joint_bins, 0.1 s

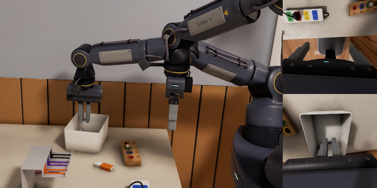R joints -25 77 -63 41 36 78 81, 667 -154 97, 1 -8 -100, 100 4 0, 10. L joints -36 22 -4 107 -17 63 42, 373 55 216, 0 0 -100, 0 -100 0, 110. Torso joints 529. Camera 387 1010 604, 7 -94 -33, -99 -10 5

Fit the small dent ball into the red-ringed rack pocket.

123 117 130 151 143 121 126 20 128 128 128 128 128 128 128 255 128
